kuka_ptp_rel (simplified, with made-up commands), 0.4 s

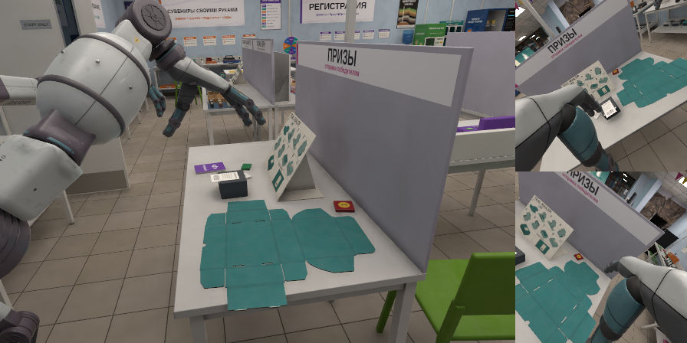R joints 91 30 -46 100 48 -98 37, 794 -91 1198, 0 -1 -100, 98 19 0, 119, tips 24 -38 140, 34 153 142, 6 178 136. L joints 41 76 -2 132 67 -85 41, 552 389 1151, -1 0 -100, -100 0 1, 106, tips 22 5 153, 30 -120 155, 6 -121 154. Torso joints 494. Base. Camera 792 -833 1400, 13 91 -39, 99 -16 -3

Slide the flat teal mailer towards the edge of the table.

R: PTP_REL {A1 -5.19, A2 -1.60, A3 -1.93, A4 -6.83, A5 5.31, A6 12.94, A7 -20.57}
R: SET_index({index_x 1.2, index_y 10.5, index_z -7.7})
R: SET_middle({middle_x 0.0, middle_y 1.4, middle_z -1.2})
L: PTP_REL {A1 4.43, A2 -10.37, A3 -12.90, A4 -1.19, A5 -13.39, A6 -1.19, A7 2.06}
L: GRIP(88.3)
L: SET_thumb({thumb_x 0.2, thumb_y -7.0, thumb_z 0.3})
L: SET_index({index_x -0.1, index_y 4.3, index_z 0.1})
L: SET_middle({middle_x 0.1, middle_y 4.6, middle_z 0.0})
